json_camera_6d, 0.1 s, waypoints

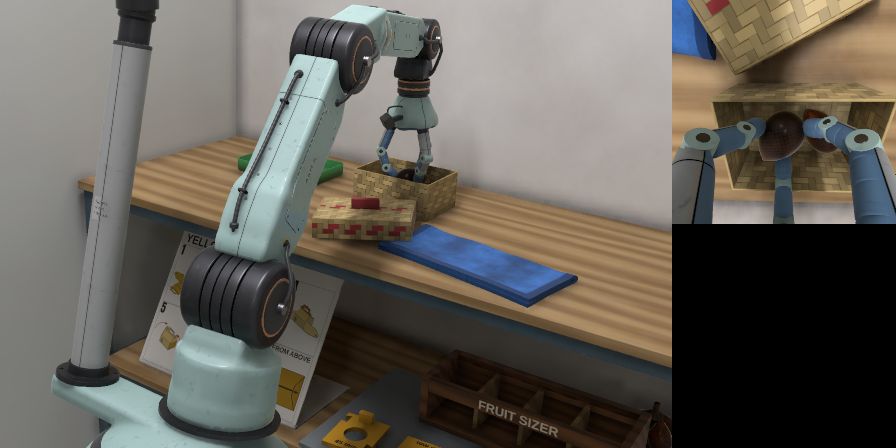R 140 -97 1629, -1 94 33, -42 -30 85, 42, tips 0 -30 146, 25 15 146, -25 13 146. Base. Camera 536, 4 -94 -34
{"arm": {"position": [0.140, -0.097, 1.629], "rotation": [-0.906, 0.127, -0.404, -0.423, -0.303, 0.854], "gripper": 0.042, "thumb": [0.000, -0.030, 0.146], "index": [0.025, 0.015, 0.146], "middle": [-0.025, 0.013, 0.146]}, "base": [0.000, 0.000, 0.000]}

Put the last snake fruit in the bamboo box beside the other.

{"arm": {"position": [0.139, -0.067, 1.639], "rotation": [-0.906, 0.123, -0.405, -0.423, -0.291, 0.858], "gripper": 0.027, "thumb": [0.000, -0.019, 0.143], "index": [0.012, 0.007, 0.141], "middle": [-0.011, 0.006, 0.141]}, "base": [0.000, 0.000, 0.000]}
